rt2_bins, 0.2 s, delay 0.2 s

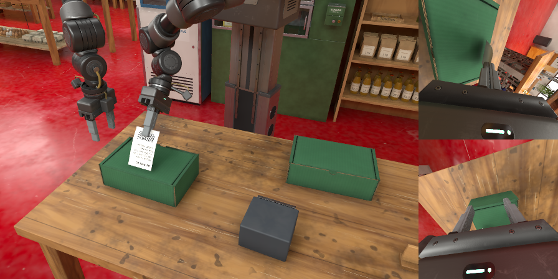R 533 -176 146, -1 0 -100, -98 -20 0, 66. L 495 -32 171, 65 14 -74, 73 14 67, 0. Base. Camera 1038 535 665, -69 -45 -56, -55 83 1

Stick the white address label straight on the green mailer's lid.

0 128 128 128 128 128 128 103 116 125 108 126 132 129 255 128 128 128
